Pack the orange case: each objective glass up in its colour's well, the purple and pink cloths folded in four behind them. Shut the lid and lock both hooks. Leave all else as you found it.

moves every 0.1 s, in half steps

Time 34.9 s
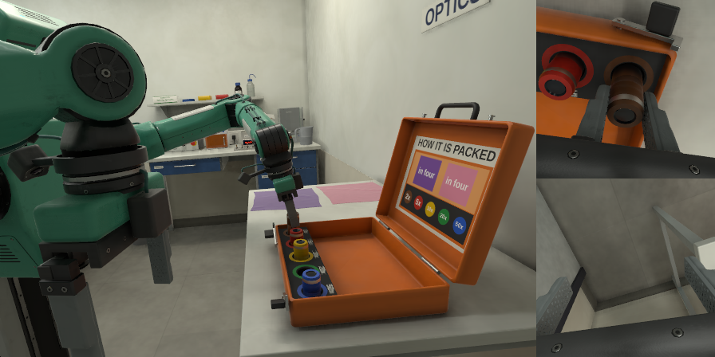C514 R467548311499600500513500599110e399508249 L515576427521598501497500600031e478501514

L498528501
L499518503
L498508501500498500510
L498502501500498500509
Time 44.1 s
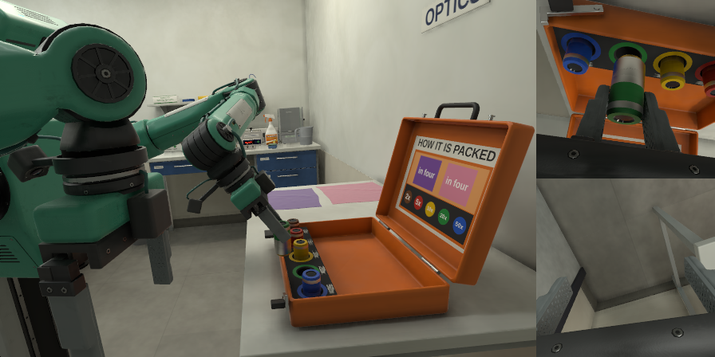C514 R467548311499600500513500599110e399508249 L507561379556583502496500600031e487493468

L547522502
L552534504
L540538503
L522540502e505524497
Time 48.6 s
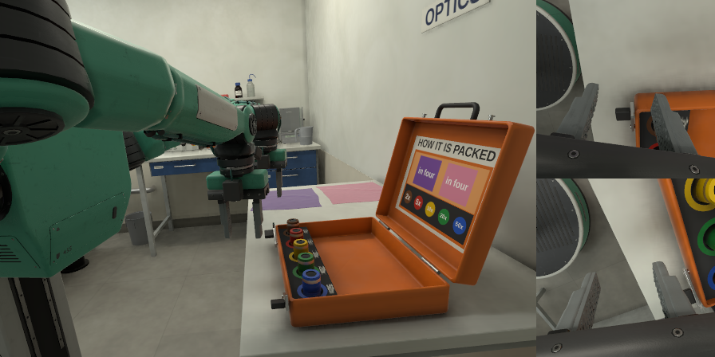C514 R486562387500600500598500480052e458490299 L499563450499600500598501480052e463502536

B501502501
B502509503
B504518505
B507527508
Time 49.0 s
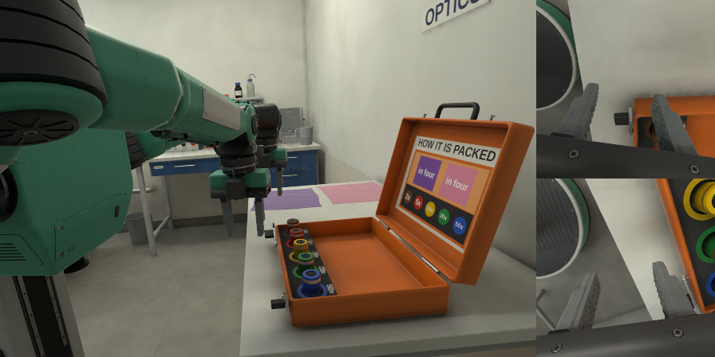C514 R487562390500600500598500481052e460490304 L500562454500600500598500481052e463502540

L501500506499500498500 B510536512
L500500504 B511545515
L500500504500500500500 B513551517
R496498502 L496498502 B514557518
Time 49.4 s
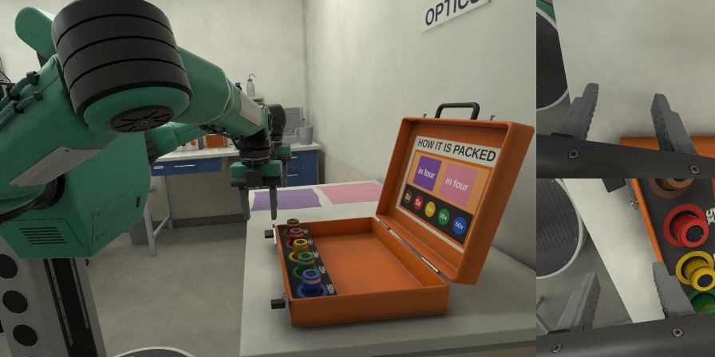C514 R495563414500600500599500485052e471490326 L505563478500600500599500485052e465502562

B515562520
B516565521
B516566521
B516568522
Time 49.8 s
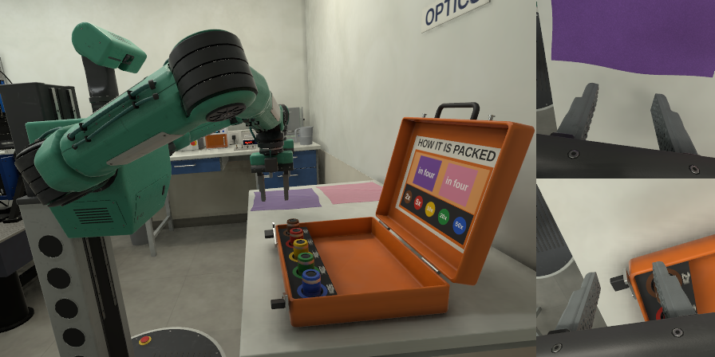C514 R505563449500600500600500492052e486490359 L511563513500600501600500491052e465502594

B516565521
B516564521
B515560519
B513554518
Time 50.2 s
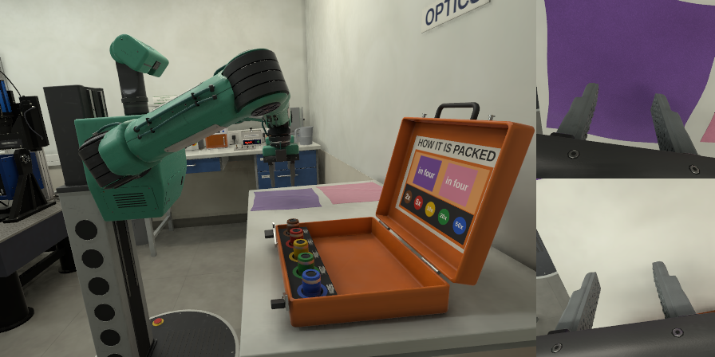C514 R512563484500600500600500498052e499490393 L514563549500600500600500498052e463502627

B512547516
L496494493 B510541513
B508532510
B506523508
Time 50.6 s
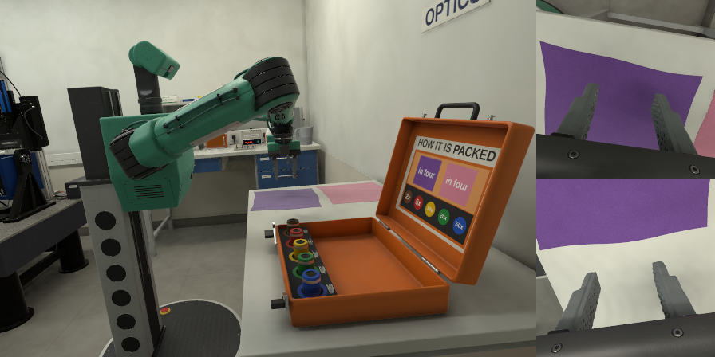C514 R515563507500600500600500502052e505490415 L514563572500600500600500502052e461502647

B504513505
hold
hold
hold
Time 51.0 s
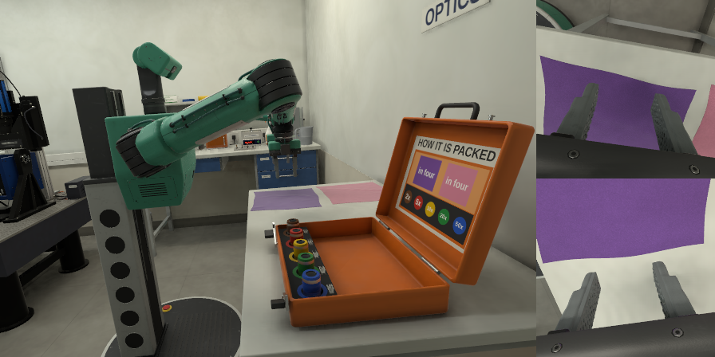C514 R516563511500600500600500503052e507490420 L514562576500600500600500502052e460502651

hold
hold
hold
hold
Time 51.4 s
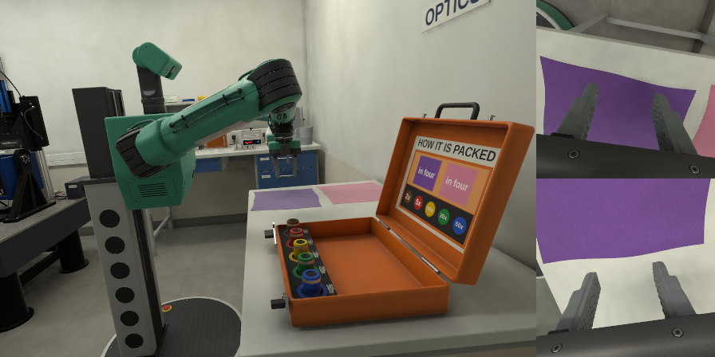C514 R516563511500600500600500503052e507490420 L514563576500600500600500502052e460502651

R494526497500502500500 L498524479500502500500
R490556494500504500500 L497554461
R489578492500504500500 L498574449500504500500
R489582492502504499500 L497580447500504500500e547526468
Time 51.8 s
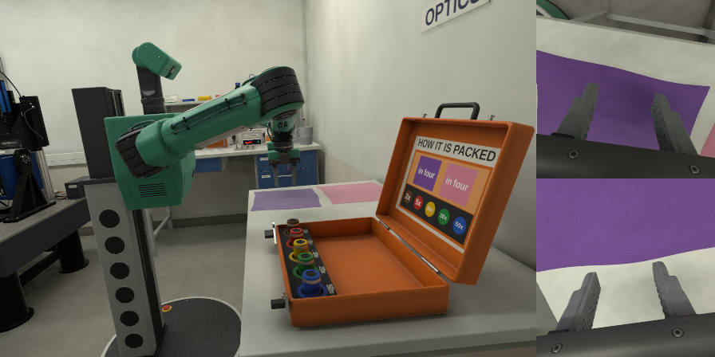C514 R514573510500600499600500500052e509495420 L514573570500600500600500501052e466506648

R488574495502504499500 L495574457499504498500
R492560498 L496564471
R495548498e508524511 L497556486500502500500
R497542499 L499548494
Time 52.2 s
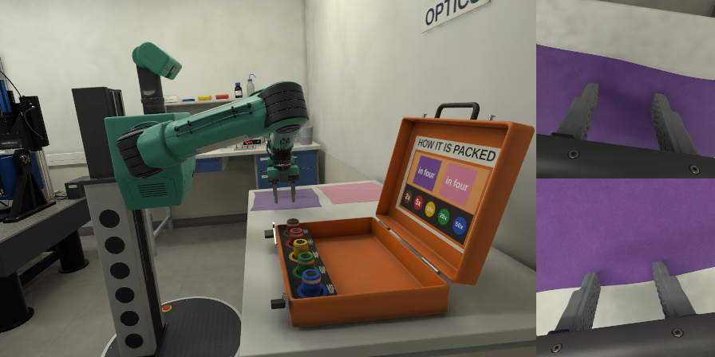C514 R513587510501600500600499499052e511502422 L514587563500600500600500498052e472512644

R497524499500500500500 L498528496
R497508499
L497498499
hold
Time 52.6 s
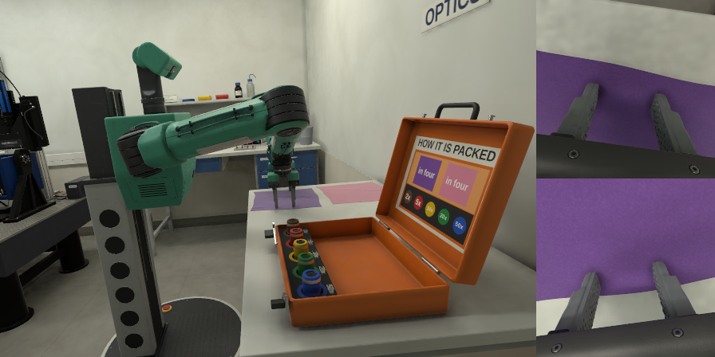C514 R513591510500600500600500498052e512503422 L514591563500600500600500498052e473514643

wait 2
L498498501
R500496500
L498498501
hold
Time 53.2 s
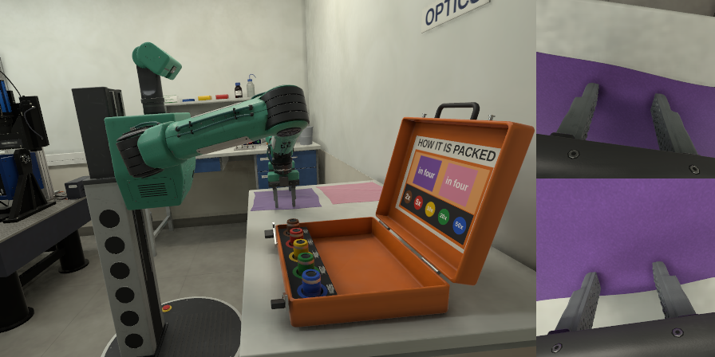C514 R513590510500600500600500498052e512503422 L514591563500600500600500498052e473514643

hold
L499498498
R497500499
R497504499 L499502498
L499504498
R499504498 L497504499
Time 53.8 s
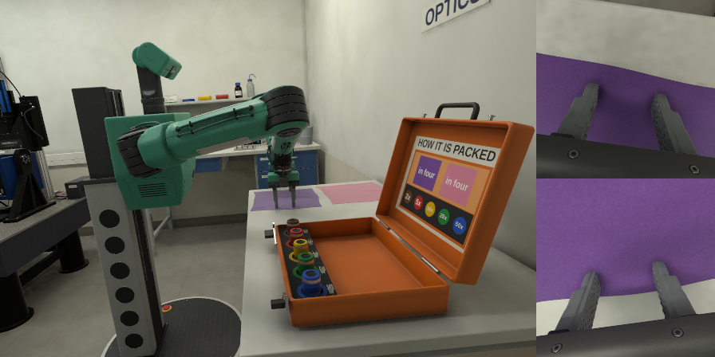C514 R513591510500600500600500498052e512504423 L514592563500600500600500498052e473514643

R499506498 L497504499
hold
R499504498 L499506498
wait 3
R500504500500500500490 L498504501500500500490
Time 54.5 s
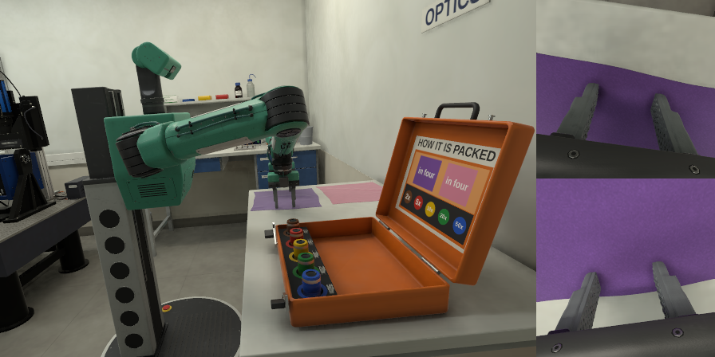C514 R513591510500600500600500499052e512504423 L514592563500600500600500498052e473514643

R498504501500500500490 L498504501500500500490
R497504499500500500490 L498504501500500500490
R499502498500500500490 L497504499500500500490
R499502498502500499490 L497502499500500500490
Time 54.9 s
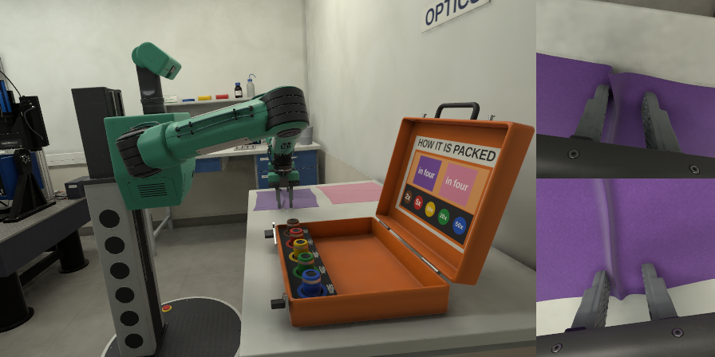C514 R513591510500600500600500499032e512504423 L514592563500600500600500498033e473514643

R498502501502500499490 L498502501500500500490
R498502501500500500490 L498500501500500500490
R497502499500500500490 L498500501500500500490
R499502498500500500490 L500500500500500500493
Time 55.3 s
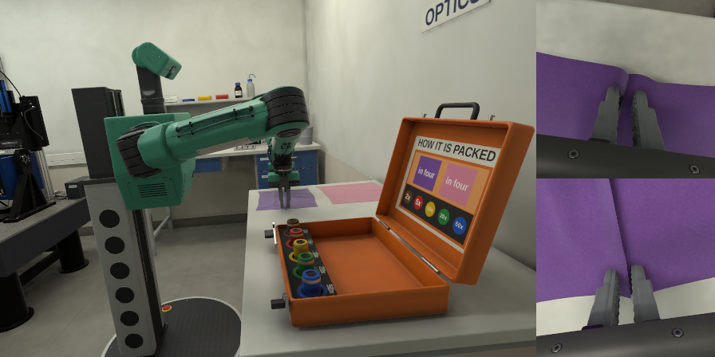C514 R513591510500600500600500499013e512504423 L514592563500600500600500498013e473514644

R499500498500500500494 L500500500500500500493
hold
R497500499500500500495 L497500499500500500495
hold
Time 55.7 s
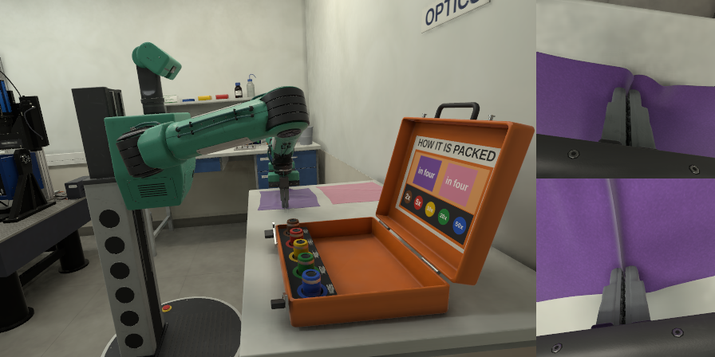C514 R513591510500600500600500499002e512504423 L514592563500600500600500498002e473514644

R499500498
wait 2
R497472499501502497500 L499470498
R497442499 L497440499
R493422499 L490420498
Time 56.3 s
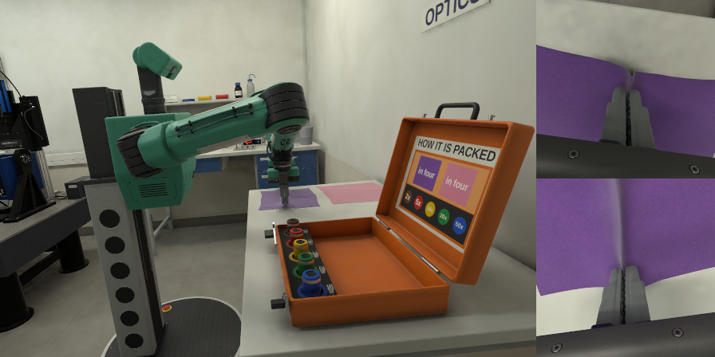C514 R513585510501600500600499498002e511501422 L514586563500600500600500498002e472512644

R484418500 L481418499502500499500e487460505
R466416500 L468418499e481458508
R450420500 L452420499e475464513
R437424502 L436424500e470466516
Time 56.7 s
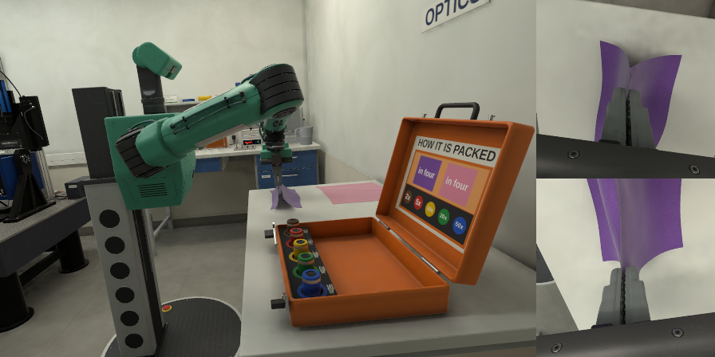C514 R506568510501600500600499498002e507491419 L508568563501600500600499498002e467503646

R437436502 L435436501
R466482500 L463482499
R502532499e507514505 L502530499
R533556498e514530504 L533554498
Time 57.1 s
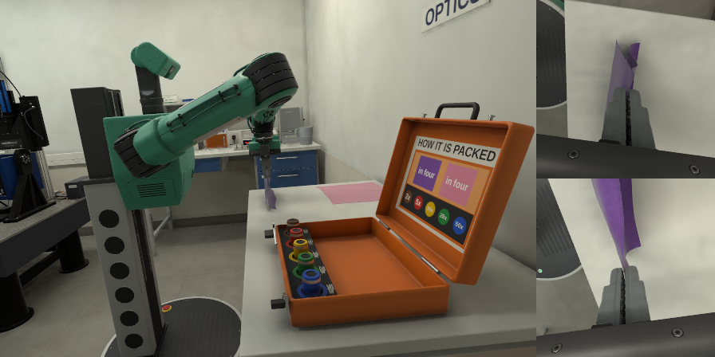C514 R499563511501600500600499498002e506487420 L500564563500600501600500498002e464501648

R546552498e514534501 L546554498
R550548496e513536500 L550550496
R548546497e513534502 L550546496
R550546496 L551544498
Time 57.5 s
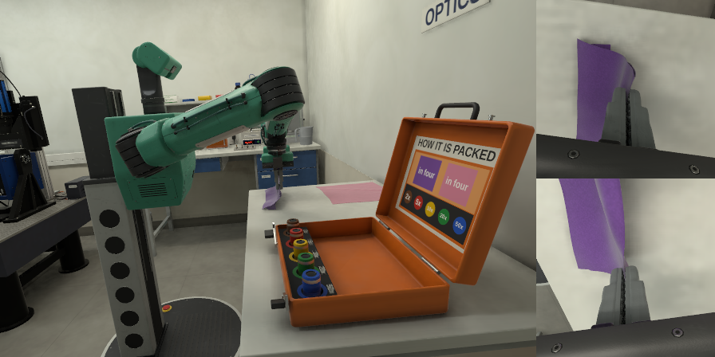C514 R509573511500600500600500498002e509495421 L510574563500600501600500498002e470506645

R550546496 L552544500
R550544496 L549542499499500498500
R548540497 L546540498
R546536496 L545536499
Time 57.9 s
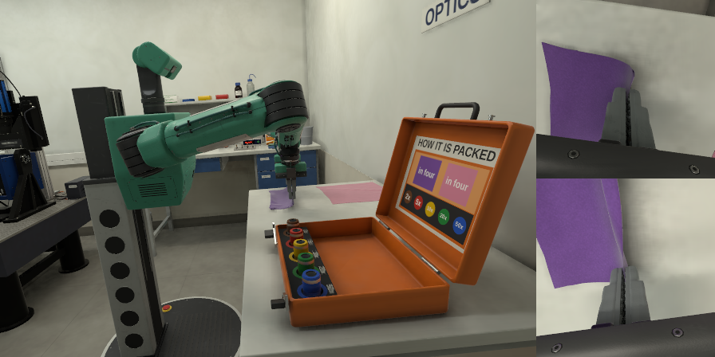C514 R521584510500600500600500498002e511502421 L522585563500600500600500498002e475512641

R546532496 L545530499e524512476
R544524497 L542522498
R537514496 L538514498
R521506498 L521506498
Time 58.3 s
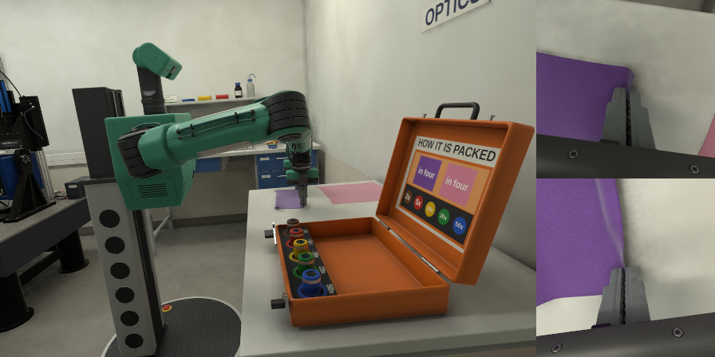C514 R531590510500600500600500498002e512506423 L531591563500600500600500498002e479514637

L506500499
hold
hold
hold
hold
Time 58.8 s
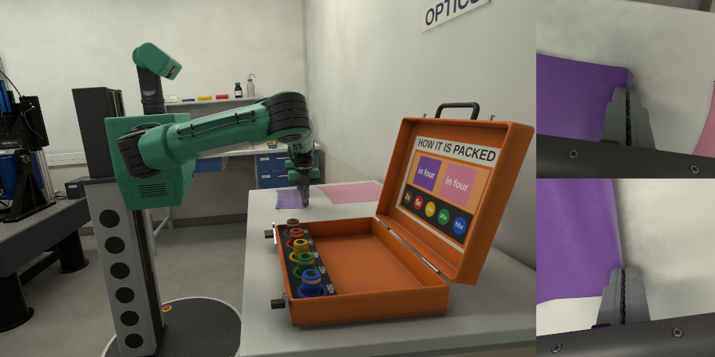C514 R532590510501600500600499498002e512507423 L532591563500600500600500498002e479514637

R504496500500500500513 L506496499500500500513
R512494498500500500524e501496506 L513492500500500500524
R520486499 L520486499
R522474499499500498504 L521474498500500500504
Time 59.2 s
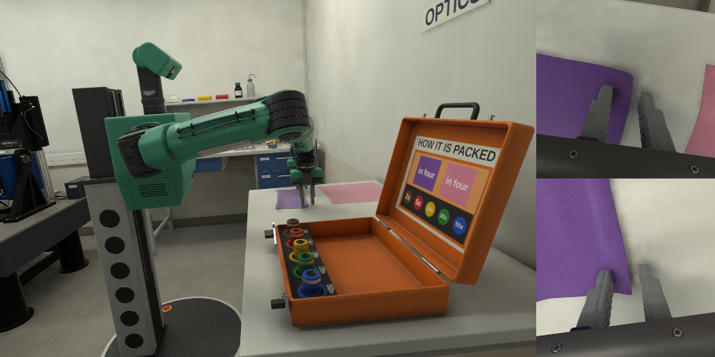C514 R534589510500600500600500498026e512506423 L535590563500600500600500498026e480514636

R516452500 L521450498
R508434502500496500540 L524432503502500499522
R489434513500476500540 L547434516e508474485
R472442524500456500540 L576446528500498500500e516484475
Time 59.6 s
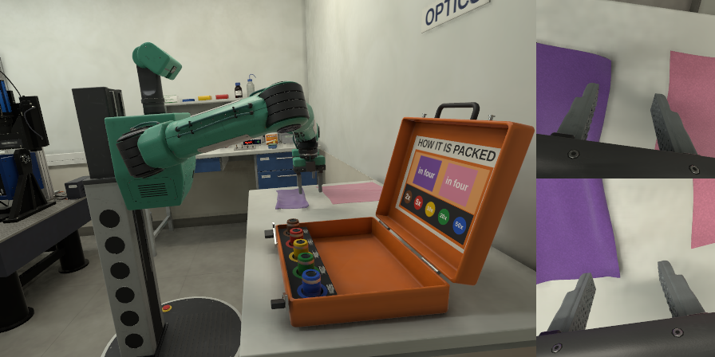C514 R536577511501600500600499505070e511501423 L542578564500600501600500498052e481509634

R459452533500442500530 L593456534498496501500e523492467
R452458537500438500500 L596468535e528498460
R447462537500436500500 L597470537502498499500e533500451
R446460540500434500500 L597468537501498497500e538504444
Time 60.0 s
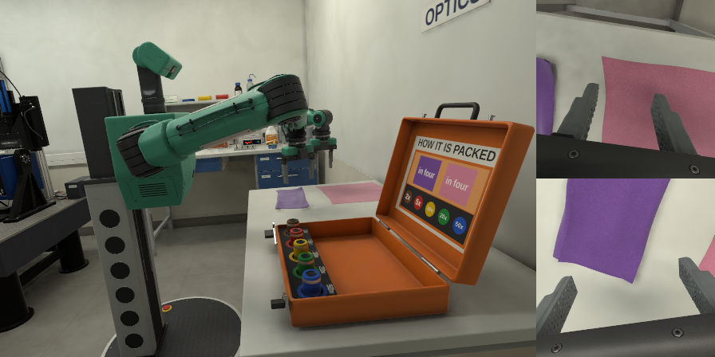C514 R526568519500600500587499549100e511497428 L564570572499600500600501500052e487508625

R448462539498436501500 L597468537501496497500e541504433
R448460539497436499500 L596470535e544506420
R448462539500436500500 L582474531e543508416
R447462537500434500500 L562480523502498499500
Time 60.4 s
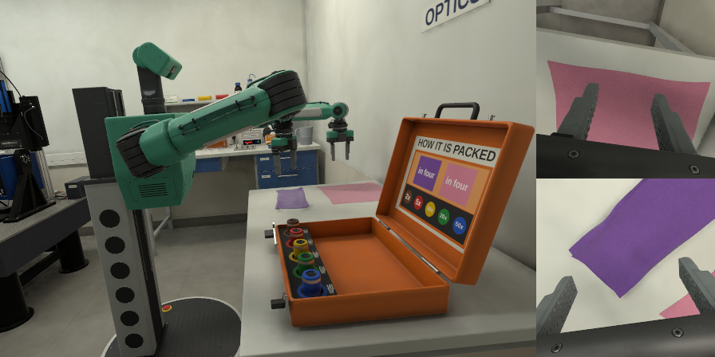C514 R515560528500600500554500584100e511494435 L584564580499600500600501502052e495508611

R449462536500436500500 L533488512
R447462537500438500500 L511494503
R456468532500448500500 L498498501501500497500
R468474524500460500500
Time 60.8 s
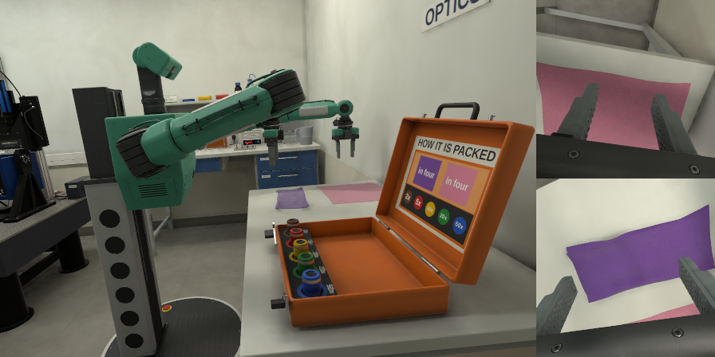C514 R505552535500600500511500599100e512492442 L588563582500600500600500503052e498509605

R482486512500478500500
hold
hold
hold
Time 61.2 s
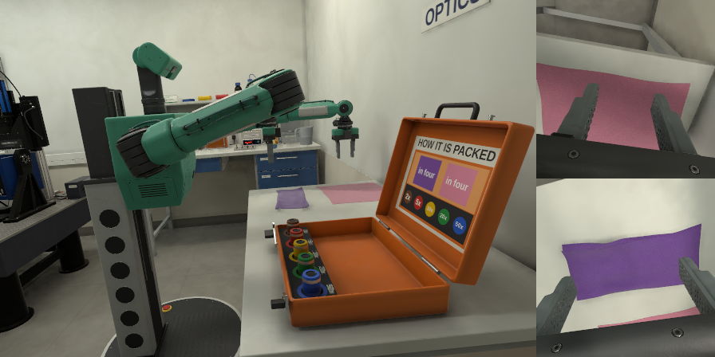C514 R503550537500600500501500600100e512492444 L588563582500600500600500503052e497509605

hold
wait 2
L495498498
hold
hold
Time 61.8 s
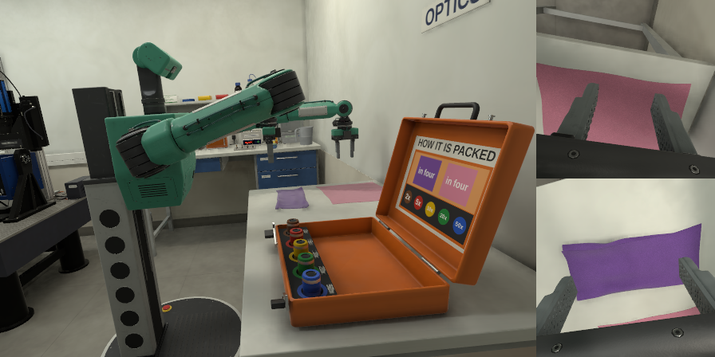C514 R503551537500600500502500600100e512492444 L588563582500600500600500503052e497509606

L497496499
hold
R507514496
R525540496e508524498
R543566495e512538496
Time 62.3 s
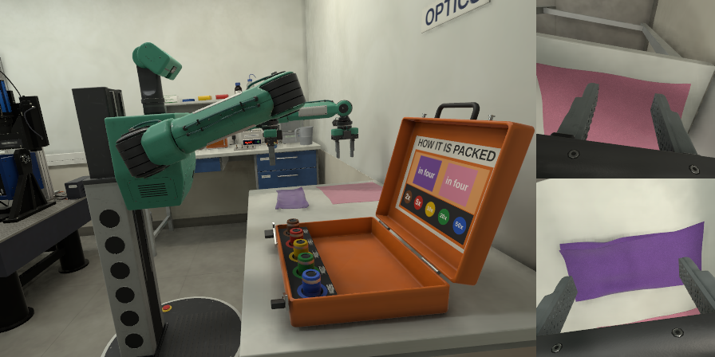C514 R505555537500600500502500600100e512494444 L588563582500600500600500503052e497509606

R554580494500502500500e514550497
R557586492e514556497
R557590492502502499500e512558498
R551584493e510552497
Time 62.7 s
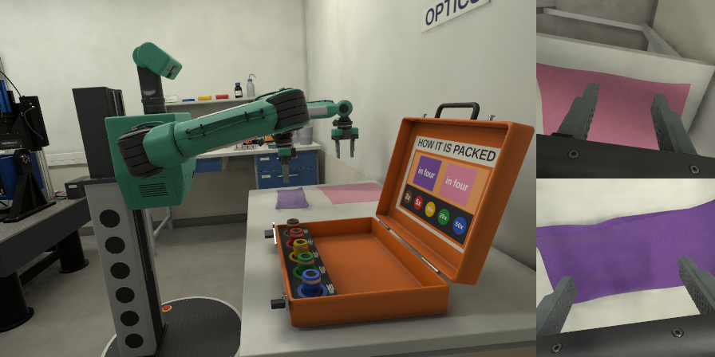C514 R518573536500600500503500600100e515505443 L588563582500600500600500503052e497509606

R536572495
R519562497
R506556499
R502540499
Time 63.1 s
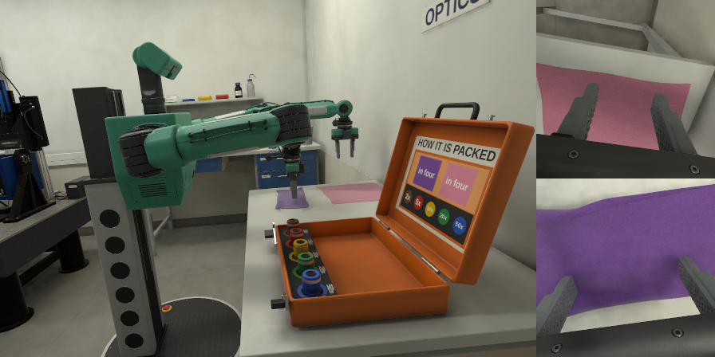C514 R523588535500600500503500600100e516513444 L588563582500600500600500503052e497509606

R499518498500502500500
hold
hold
R497498499
R499500498
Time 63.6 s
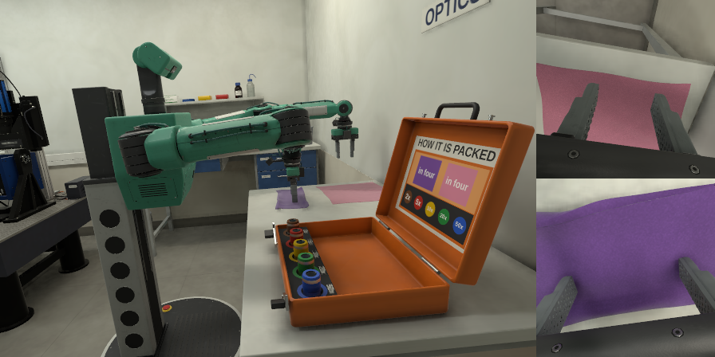C514 R523590535500600500504500600100e517515444 L588563582500600500600500503052e497509606

R499504498
R499504498
R497506499
hold
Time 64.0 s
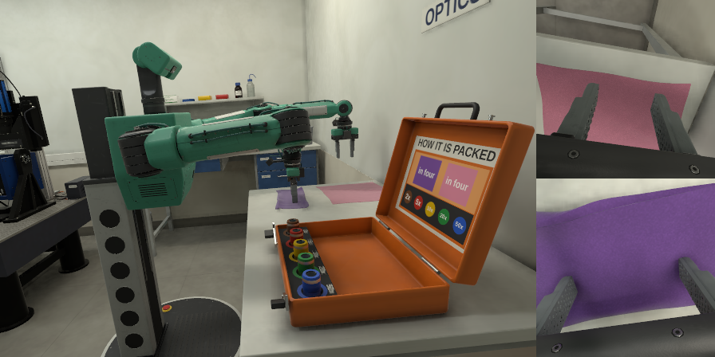C514 R524591535500600500504500600100e517515445 L588563582500600500600500503052e497509606

hold
R497506499
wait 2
R497506499503500501490
R495506498503500501490
R497506499502500499490
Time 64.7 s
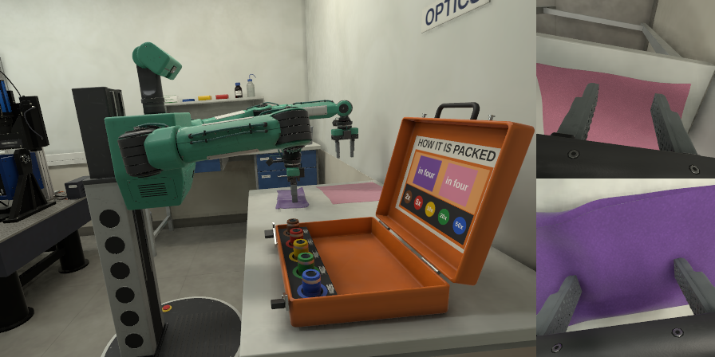C514 R524591535500600500504500600091e517515445 L588563582500600500600500503052e497509606

R498506501502500499490
R497506499503500501490
R497506499503500501490
R497504499502500499490
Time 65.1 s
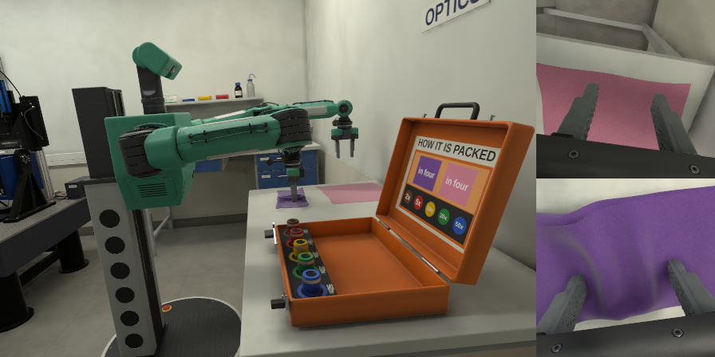C514 R523591535500600500504500600080e517515445 L588563582500600500600500503052e497509606

R497504499502498499490
R497504499503498501490
R496502500503500501490
R496502500500500500490
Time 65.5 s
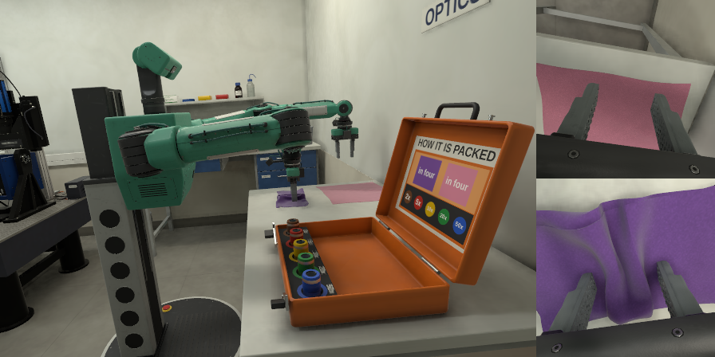C514 R523591535500600500504500600060e517515444 L588563582500600500600500503052e497509606

R497502499500500500490
R498502501502500499490
R497502499502500499490
R497502499500500500490
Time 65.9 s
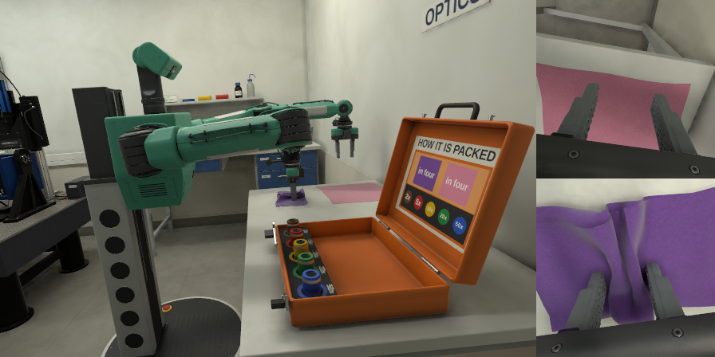C514 R523591535500600500504500600040e517515445 L588563582500600500600500503052e497509606

R497502499501500502490
R497502499501500502490
R499502498500500500490
R499502498502500499490
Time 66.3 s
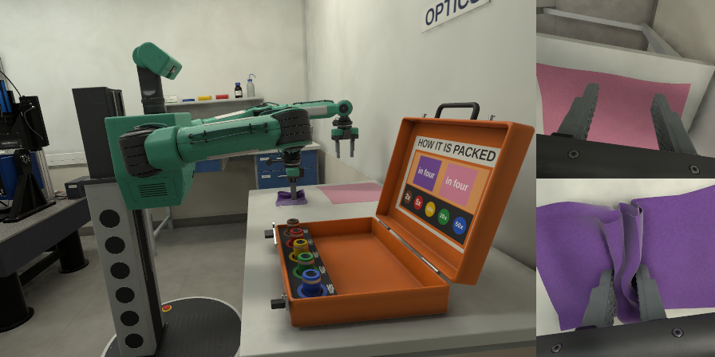C514 R523591535500600500504500600021e517515445 L588563582500600500600500503052e497509606

R497502499502500499490
R497502499500500500494
R497500499500500500494
hold
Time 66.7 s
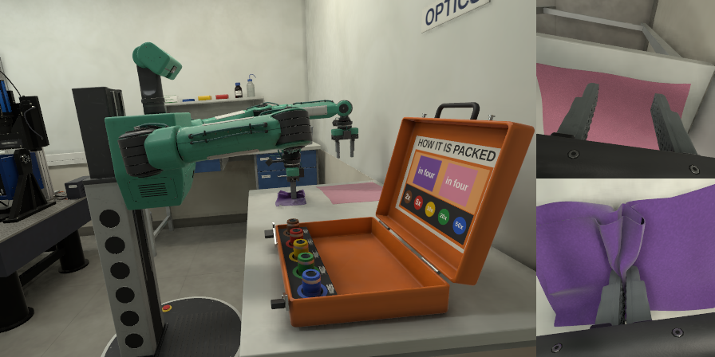C514 R523591536500600500504500600004e517515444 L588563582500600500600500503052e497509606

hold
R499470498
R498438496
R499416494
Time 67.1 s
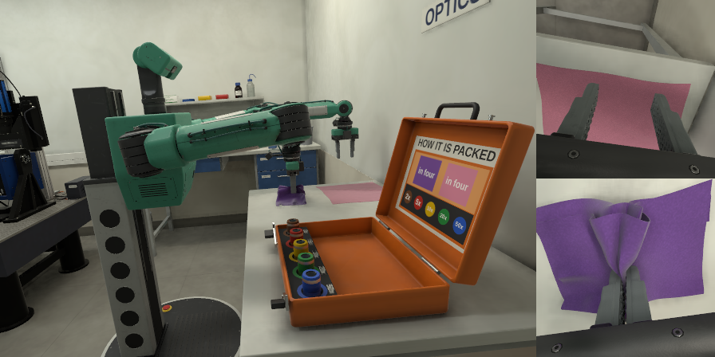C514 R523583535500600500504500600004e516512443 L588563582500600500600500503052e497509606

R502412490500502500500
R507406478500514500500
R512404467500528500500
R518410449498538501500e484450457
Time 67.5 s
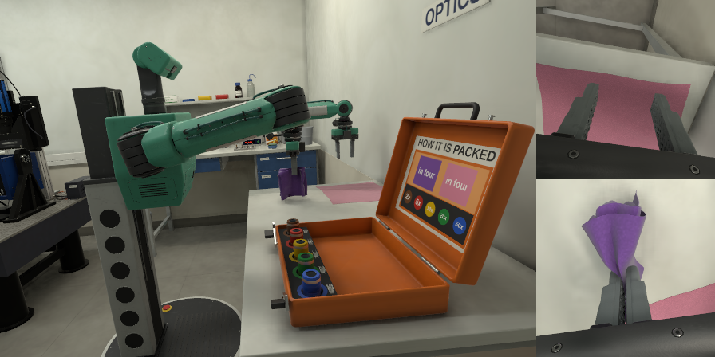C514 R525563530500600501517499598004e514502438 L588563582500600500600500503052e497509606

R524422435498540501500e482456449
R529442423500542500500e481470435
R532462415500544500500e481484431
R534478407500544500500e479494427
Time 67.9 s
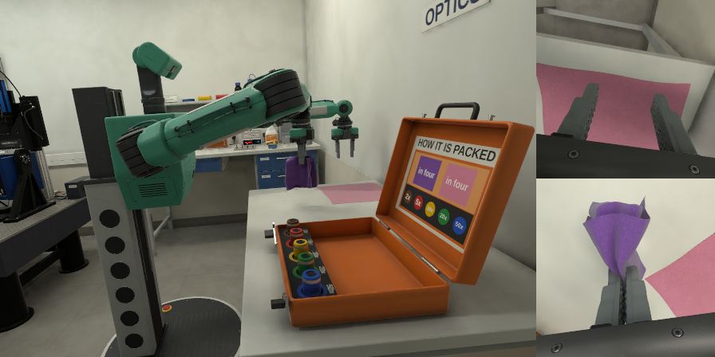C514 R532552513500600500548500588004e510494424 L588563582500600500600500503052e497509606

R536488402500544500500e477498426
R538492401500544500500
R539492398500544500500
R539494398498544501500
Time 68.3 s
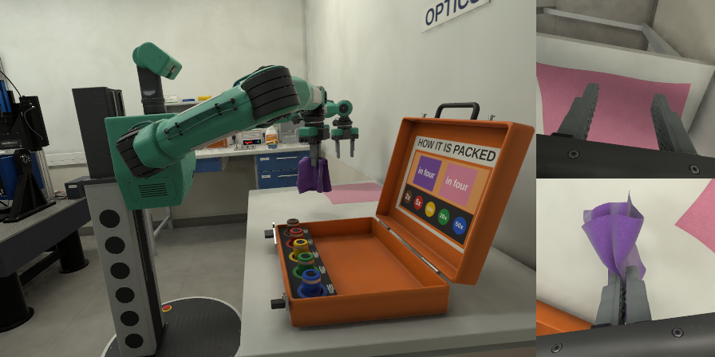C514 R541550492500600501574500567004e504494407 L588563582500600500600500503052e497509606

R537492399498542501500
R537492399500542500500
R536494402500544500500e471504450
R533496401497544499500e471504454
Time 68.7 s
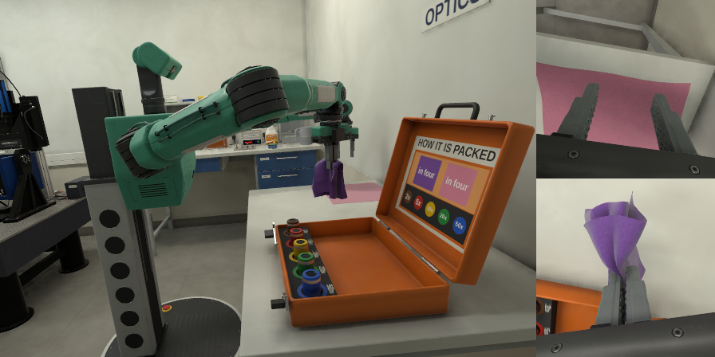C514 R550549470500600500592500540004e497496394 L588563582500600500600500503052e497509606

R531496400497542499500e469506455
R527498402500532500500e471510459
R524498408500520500500e474510464
R519500413499514498500
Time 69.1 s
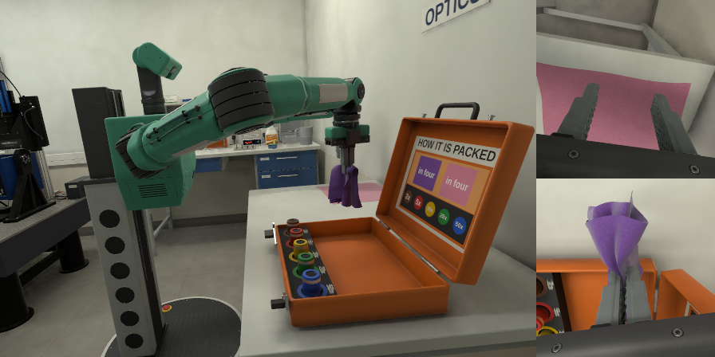C514 R556549449500600500598500520004e490497384 L588563582500600500600500503052e497509606

R516502415499514498500
R514504411498514501500
R514504411498512501500
R513504414499512498500
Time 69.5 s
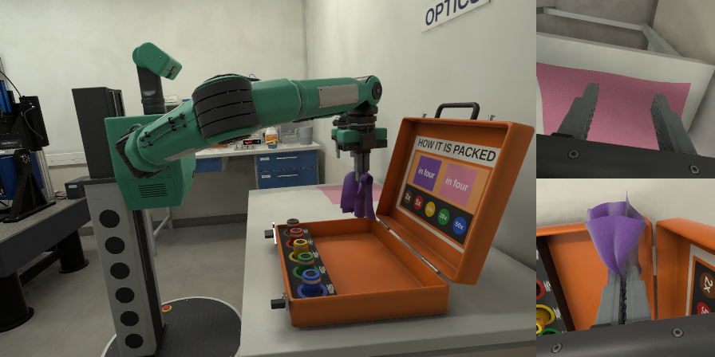C514 R560550430500600500599500510004e484501377 L588563582500600500600500503052e497509606

R512502416499512498500e480506479
R511502424500512500500
R510500438500510500500
R504500464
